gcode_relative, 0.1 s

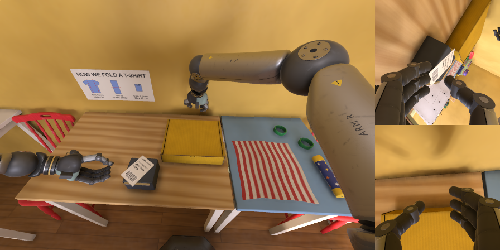R 738 -24 154, 47 0 -88, -1 -100 -1, 40, tips 0 -30 145, 23 27 147, 0 28 146, -23 28 146. L 391 324 117, 25 -80 -55, 45 -41 79, 22, tips 0 21 145, 23 -19 147, 0 -19 147, -23 -19 146. Base. Head 2 46. Camera 135 5 633, 69 2 -72, 3 -100 0

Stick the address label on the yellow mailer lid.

T1 G91 G1 X0.0 Y0.0 Z0.0 A0.0 B0.0 C0.0 S40.9
T2 G91 G1 X-0.5 Y1.5 Z-2.7 A-1.7 B-1.9 C-2.0 S22.4
